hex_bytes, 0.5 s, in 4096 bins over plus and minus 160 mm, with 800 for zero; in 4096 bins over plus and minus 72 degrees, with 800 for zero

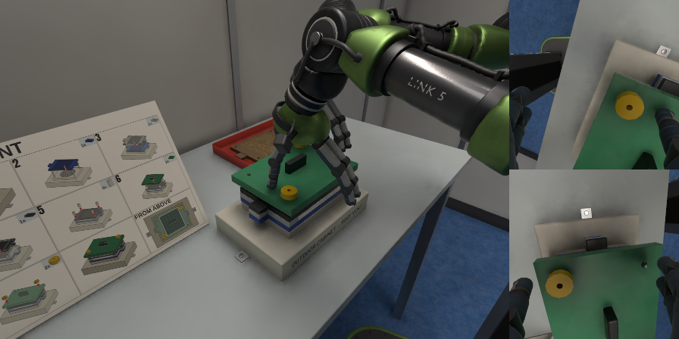R 123 298 603, 12 98 -12, 67 -17 -72, 126, tips 0 -75 146, 12 74 147, -12 74 146. L 81 298 418, 15 98 -9, -83 18 53, 126, tips 0 75 146, 12 -74 146, -12 -74 146. Base. Camera 467, -2 53 85, 100 4 0

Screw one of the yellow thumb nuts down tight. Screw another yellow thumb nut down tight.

8067AB7B080A7FF7E31AD8008997FF80076280280075B7FF7FC8647927F27F97B919D80076780880089E8028008987FF800800800
